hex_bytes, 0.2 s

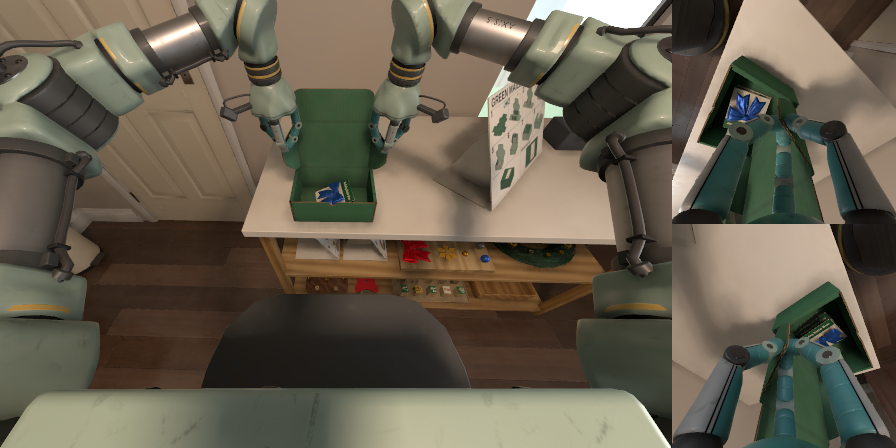R 116 305 477, -5 99 13, -92 1 -40, 0, tips 0 -8 147, 6 4 146, -4 5 146. L -120 304 478, 5 99 13, -90 -1 43, 0, tips 0 10 146, 5 -3 145, -6 -3 146. Base. Head 0 52. Camera 487, 0 79 62, 100 0 0

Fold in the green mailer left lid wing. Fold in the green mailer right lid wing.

80085A8038337F39BADAD8008008008008008008008008007FC79A8037C87F4631DC5800800800800800800800800800800800800800800
